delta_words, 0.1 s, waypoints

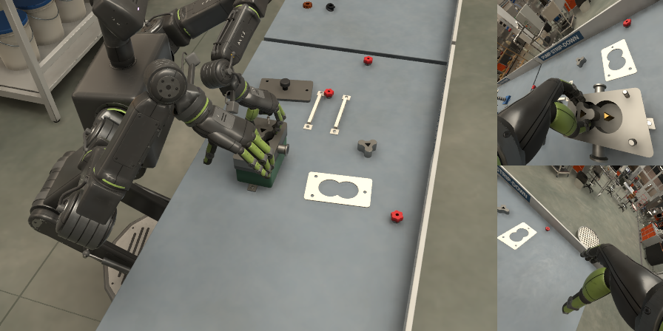R -70 737 728, 0 100 0, 99 0 -16, 96, tips 15 -12 123, 21 106 124, 4 106 125, -13 107 122, -28 104 102. L -20 974 1077, 1 100 2, -99 1 -16, 34, tips 16 -21 124, 24 -70 125, 7 -71 125, -10 -43 56, -22 -41 51. Base. Camera 1092, -5 72 70, 100 7 0

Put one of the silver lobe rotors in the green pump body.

R right 0 tipaway 0 L away 1 close 15t500494499i500503499m500503499r501501500l501501501 B500500500
